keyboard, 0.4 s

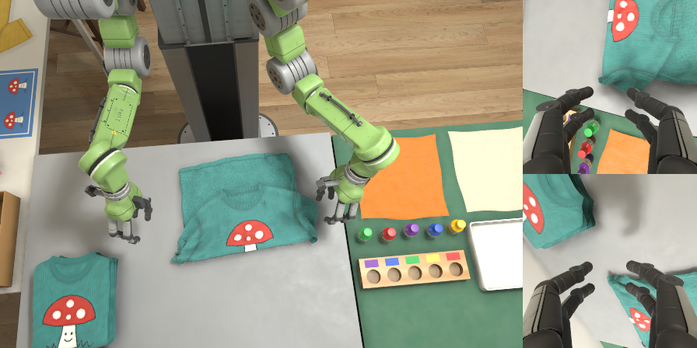R -317 1038 208, 3 94 -34, 25 32 91, 48, tips 18 -32 147, 18 32 147, -18 31 146, -18 -32 146. L 180 1042 258, -25 93 -28, -26 21 94, 47, tips 18 31 147, 18 -32 146, -18 -32 147, -18 32 146. Base. Camera 1179, 0 95 32, 100 0 0

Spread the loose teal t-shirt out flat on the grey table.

R> d6 f3 w3 e1 l1 x7 thumb 0 5 -1 index 0 -7 -2 middle 0 -6 -1 ring 0 7 -1 L> a4 f3 w2 q3 x6 thumb 0 -5 -2 index 0 6 -1 middle 0 7 -2 ring 0 -6 -1
